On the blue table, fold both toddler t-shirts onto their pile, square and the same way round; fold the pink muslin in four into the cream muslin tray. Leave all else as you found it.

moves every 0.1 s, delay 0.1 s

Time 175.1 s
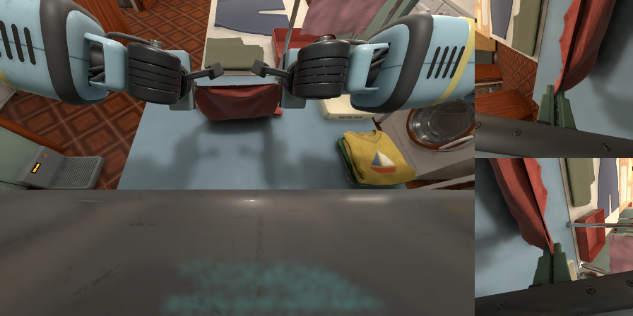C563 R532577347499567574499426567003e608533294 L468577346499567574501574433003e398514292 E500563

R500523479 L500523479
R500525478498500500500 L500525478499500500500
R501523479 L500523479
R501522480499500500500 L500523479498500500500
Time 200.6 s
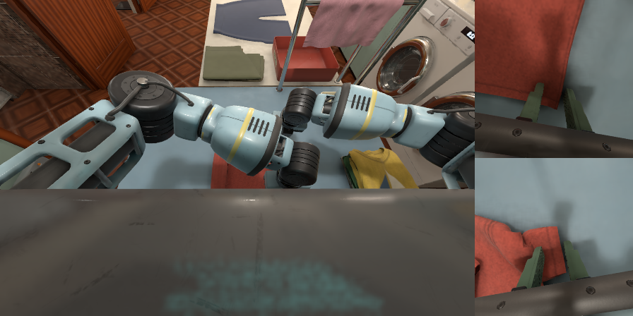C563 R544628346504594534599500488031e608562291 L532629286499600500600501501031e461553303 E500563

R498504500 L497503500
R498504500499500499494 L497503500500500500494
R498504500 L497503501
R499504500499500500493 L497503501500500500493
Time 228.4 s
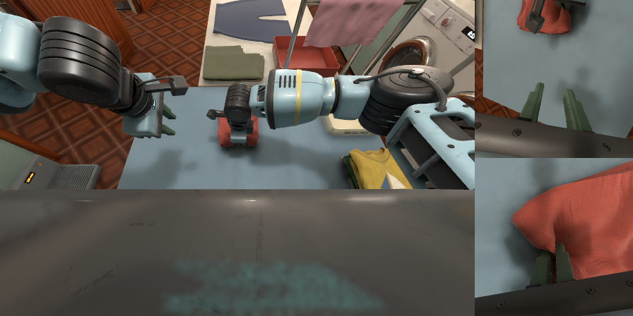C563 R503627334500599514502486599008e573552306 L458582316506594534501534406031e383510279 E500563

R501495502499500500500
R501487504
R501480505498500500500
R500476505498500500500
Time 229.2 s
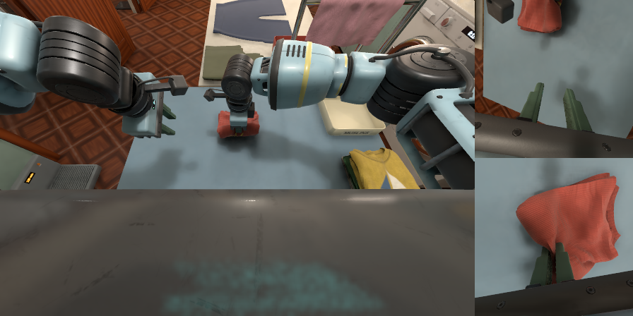C563 R503612338500600510502490599008e574545306 L458582316506594534501534406031e383510279 E500563

R500469515497500500500
R500470516497500500500
R499471517498500500500
R500474519
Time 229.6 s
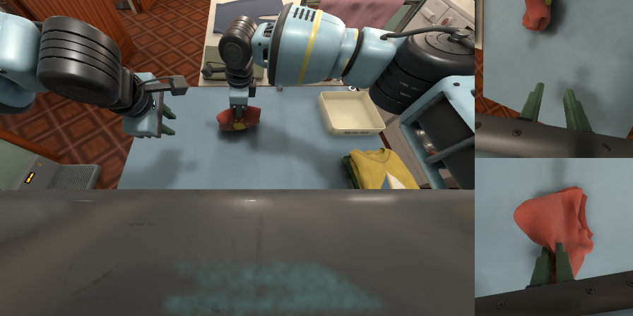C563 R503598346500600505502495600008e570538307 L458582316506594534501534406031e383510279 E500563

R500475520499500500500
R500477519e487487500
R500477518499500500500e487485499
R500477515
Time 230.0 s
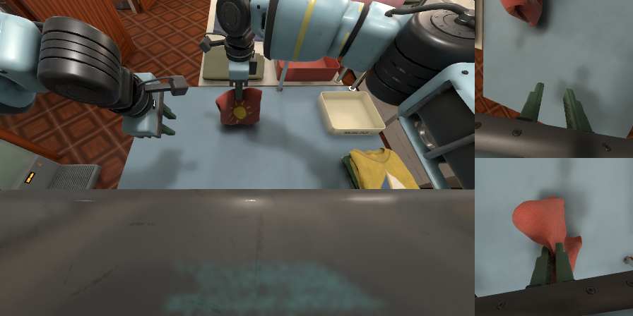C563 R503588354500600504502496600008e565533307 L458582316506594534501534406031e383510279 E500563

R502478511499501500500
R503478506499502500500
R505477504499503500500
R506476503498504500500
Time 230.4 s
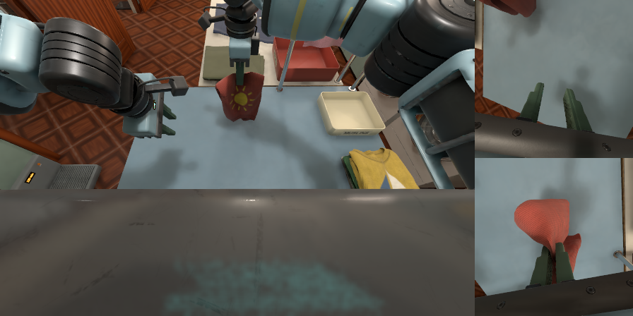C563 R504578358500600502505498600008e562529307 L458582316506594534501534406031e383510279 E500563

R507478502498503499500
R506482501499502500500
R505487500499502500500
R504493500
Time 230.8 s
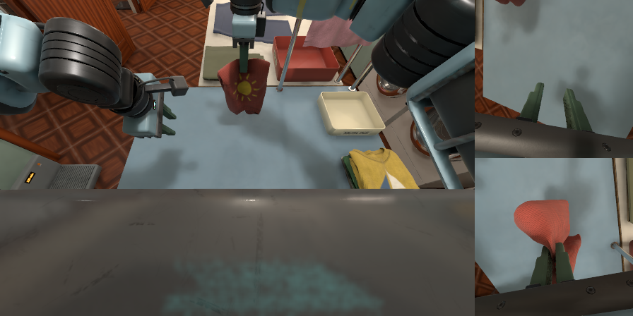C563 R507570358500600500509500600008e562525306 L458582316506594534501534406031e383510279 E500563

hold
hold
hold
hold
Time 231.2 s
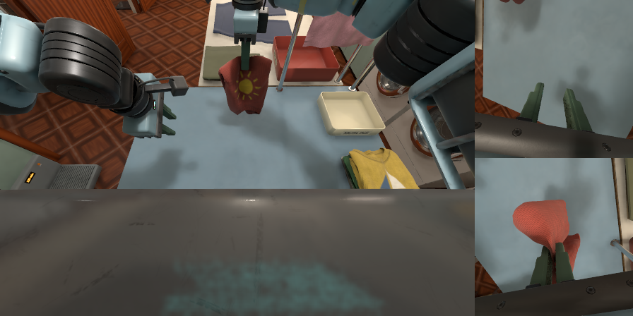C563 R507569358500600500509500600008e562525306 L458582316506594534501534406031e383510279 E500563

hold
hold
hold
hold
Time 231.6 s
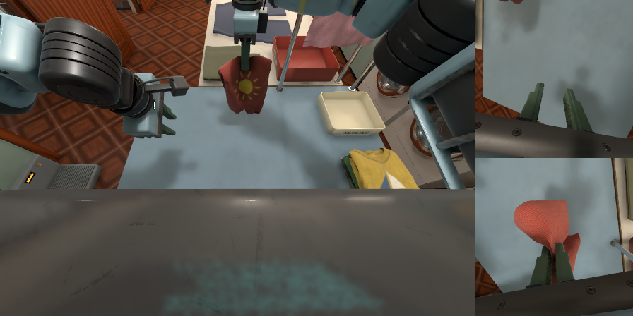C563 R507569358500600500509500600008e562525306 L458582316506594534501534406031e383510279 E500563

hold
hold
hold
hold
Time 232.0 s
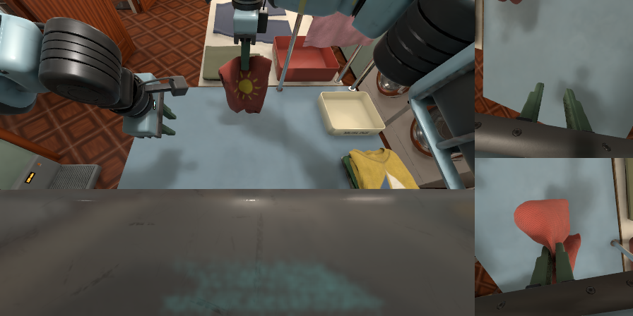C563 R507569358500600500509500600008e562525306 L458582316506594534501534406031e383510279 E500563

hold
hold
hold
hold
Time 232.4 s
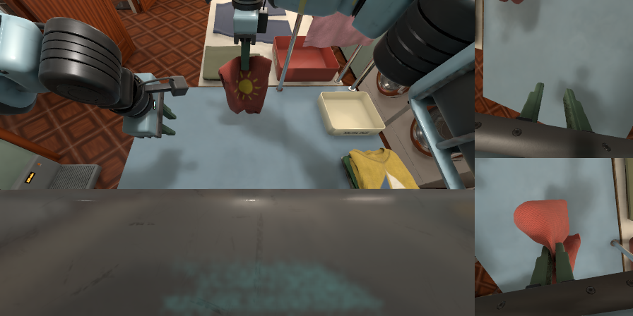C563 R507569358500600500509500600008e562525306 L458582316506594534501534406031e383510279 E500563

hold
hold
hold
hold
hold
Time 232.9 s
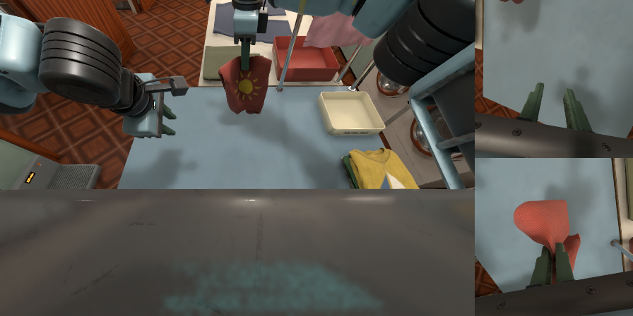C563 R507569358500600500509500600008e562525306 L458582316506594534501534406031e383510279 E500563

hold
B499500500
B491500500
B477500500
B462500500
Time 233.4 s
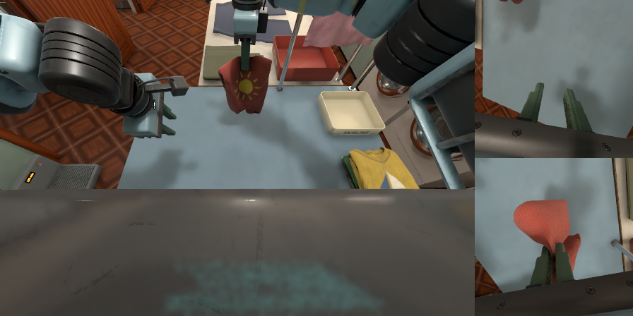C563 R507570358500600499509501600008e562525303 L457582316506594534501534406031e383510276 E500563

B454500500
B457500500
B470500500
hold
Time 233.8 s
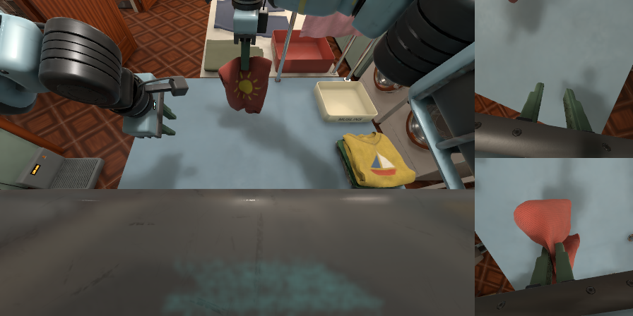C563 R507569359500600500509500600008e562525307 L458582317506594535501535406031e383510279 E500563

hold
hold
hold
hold
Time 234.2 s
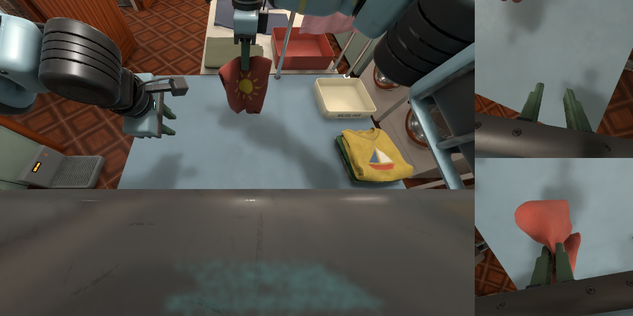C563 R507570358500600500509500600008e562525305 L457582316506594534501534406031e383510278 E500563

hold
hold
hold
hold
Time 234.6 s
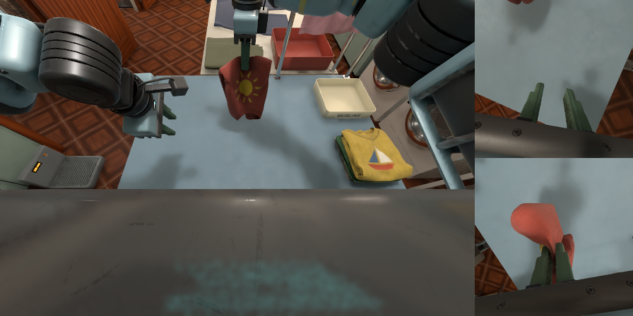C563 R507569358500600500509500600008e562525306 L458582316506594534501534406031e383510279 E500563

hold
hold
hold
hold
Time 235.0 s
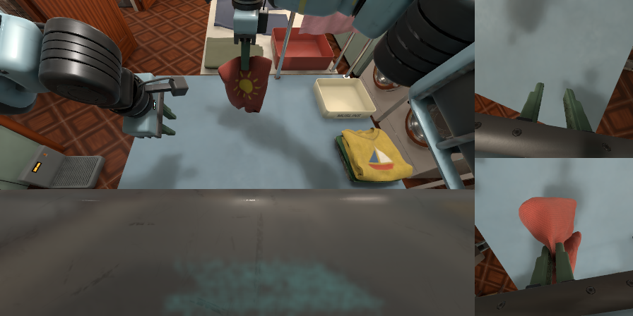C563 R507569358500600500509500600008e562525306 L458582316506594534501534406031e383510279 E500563

hold
hold
hold
hold
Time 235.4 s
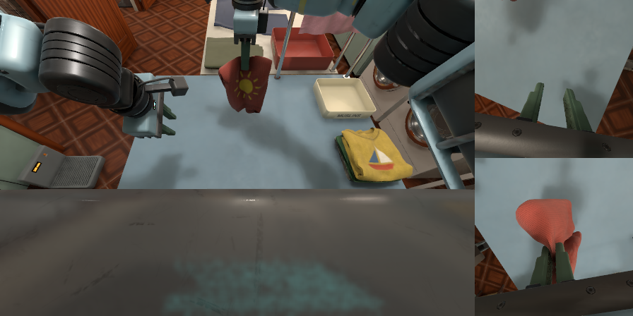C563 R507569358500600500509500600008e562525306 L458582316506594534501534406031e383510279 E500563

hold
hold
hold
hold
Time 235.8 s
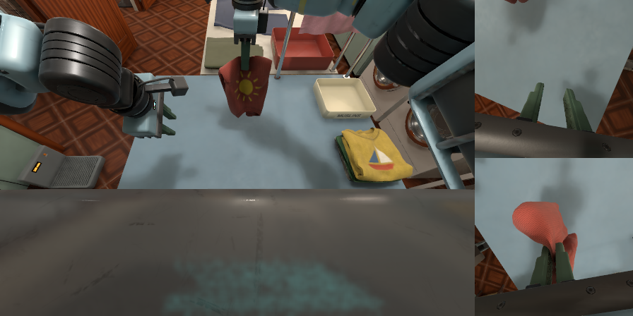C563 R507569358500600500509500600008e562525306 L458582316506594534501534406031e383510279 E500563

hold
hold
hold
hold
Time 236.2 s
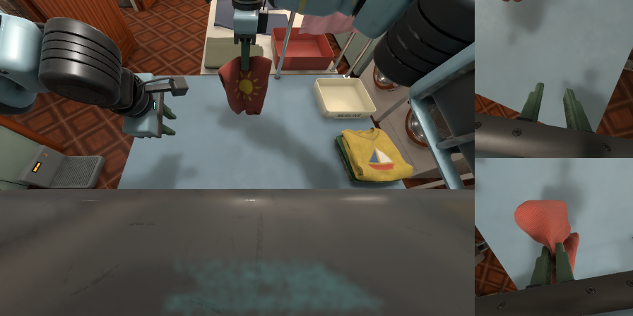C563 R507569358500600500509500600008e562525306 L458582316506594534501534406031e383510279 E500563

hold
hold
hold
hold
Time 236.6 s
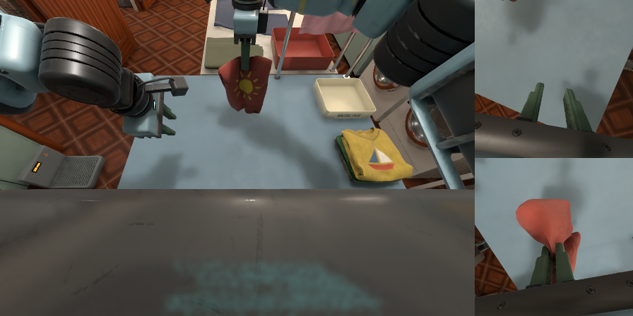C563 R507569358500600500509500600008e562525306 L458582316506594534501534406031e383510279 E500563

hold
hold
hold
hold
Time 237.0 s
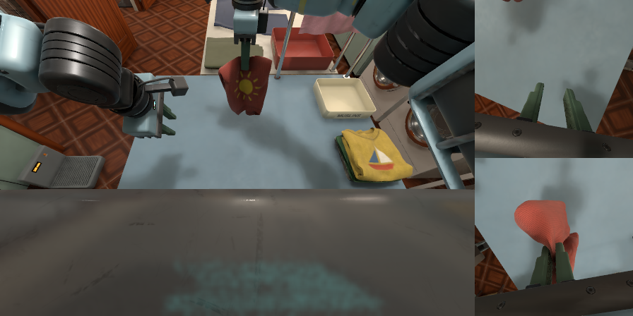C563 R507569358500600500509500600008e562525306 L458582316506594534501534406031e383510279 E500563

hold
hold
hold
hold
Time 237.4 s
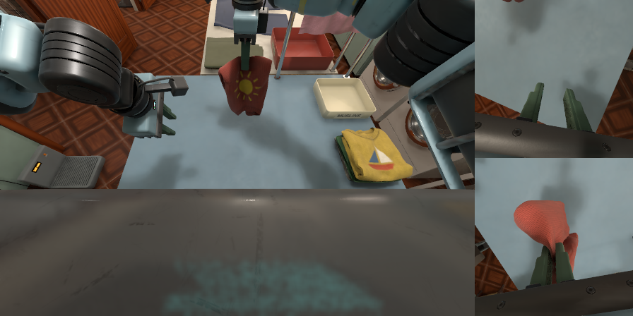C563 R507569358500600500509500600008e562525306 L458582316506594534501534406031e383510279 E500563

hold
hold
hold
hold
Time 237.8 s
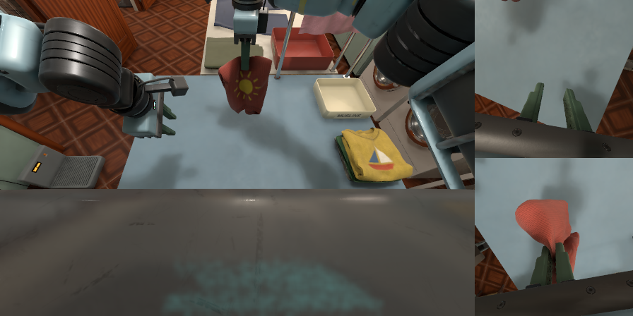C563 R507569358500600500509500600008e562525306 L458582316506594534501534406031e383510279 E500563

hold
hold
R504499499500503500500
R509498498500507500500
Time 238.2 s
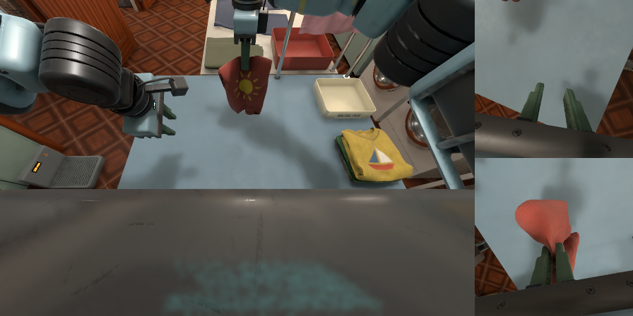C563 R507569358500600500509500600008e562525306 L458582316506594534501534406031e383510279 E500563

R515496497500511500500
R519496496500513501500
R521496496500514501500
R521496496500515500500
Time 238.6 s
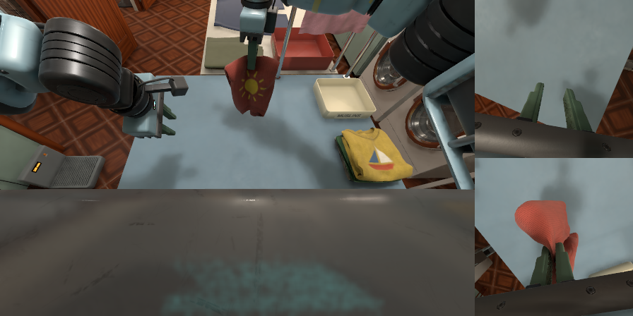C563 R513568357500600500523500597008e569525306 L458582316506594534501534406031e383510279 E500563

R521496496500515500500
R521496496501514500500
R521496495500514500500
R521496495500515501500e521495495
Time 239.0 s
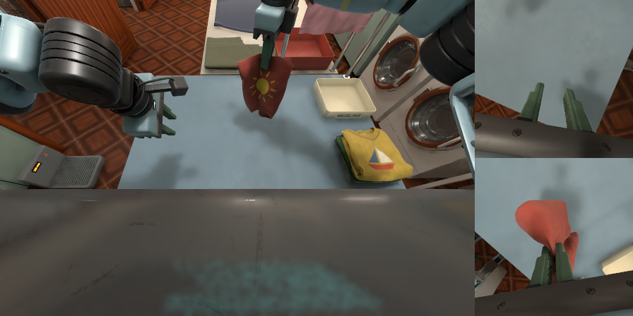C563 R522567355499600501543499590007e579524305 L458582316506594534501534406031e383510279 E500563

R521497496500515501500
R522497496500515500500
R522498496500515500500
R521497496501515500500
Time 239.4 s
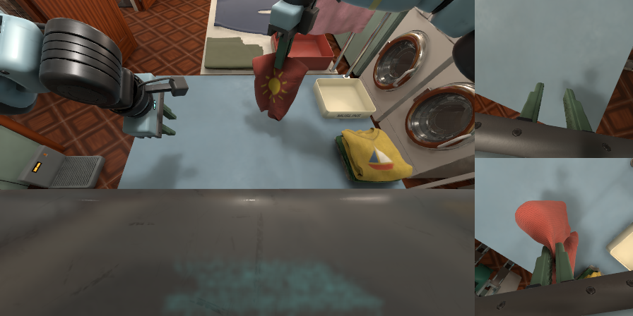C563 R532565353498600501564500576007e590523302 L457582317506594534501534406031e383510279 E500563

R521498496501514500500
R521498496500514501500
R522499496500516501500
R522499496500518501500
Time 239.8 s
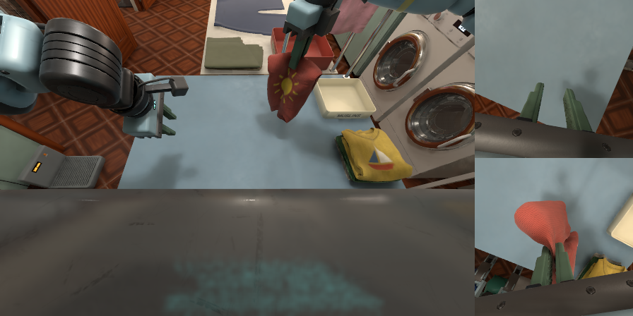C563 R541564351498600503579500561007e599524298 L458582317506594534501534406031e383510279 E500563

R522499496500519502500e520497489
R523499495501519502500
R523499495501519502500
R523501495500519502500
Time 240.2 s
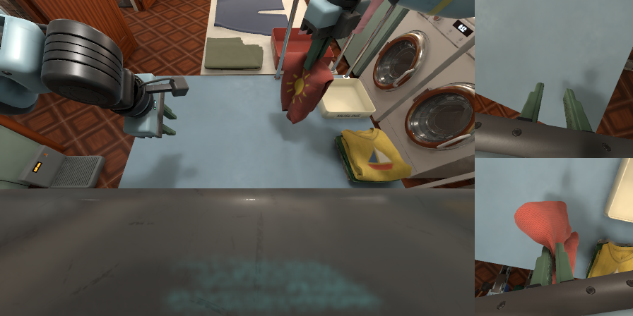C563 R551565350496600505593502536007e608524293 L457583317506594534501534406031e383510279 E500563

R523499496500519503500
R523499495500519503500
R523499495500519502500
R522499496501518502500
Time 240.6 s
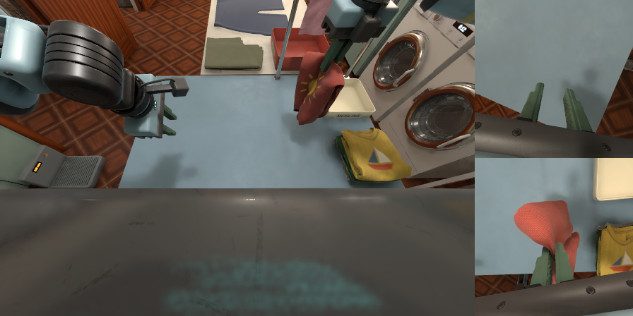C563 R561565348493600506599506508007e616525288 L457583317506594534501534406031e383510279 E500563

R513499497501512501500
R505500499
hold
hold
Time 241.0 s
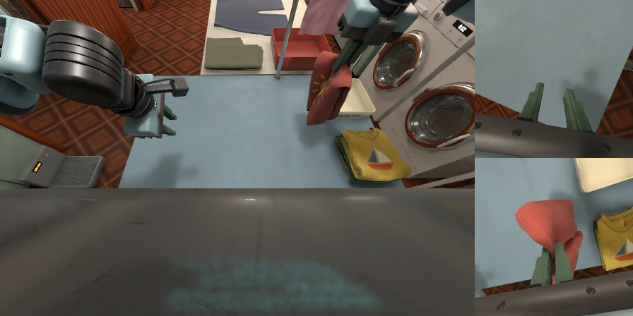C563 R566564347493599508600508494007e619526286 L457583317506594534501534406031e383510279 E500563

hold
hold
R509500498500508502500
R518499497500516503500
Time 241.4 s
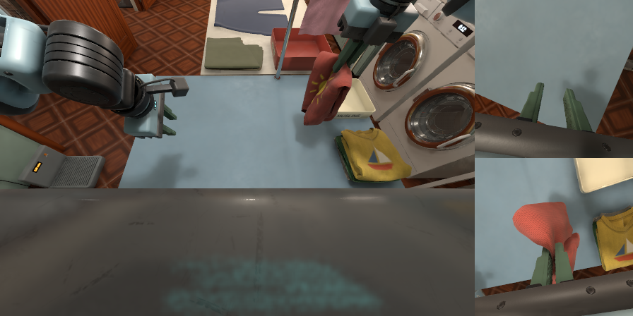C563 R566564347493599508599508493007e620526285 L457583317506594534501534406031e383510279 E500563

R523499496501519503500
R522500496501520502500e514500486
R521500497500520502500e512498487
R520499498500519502500
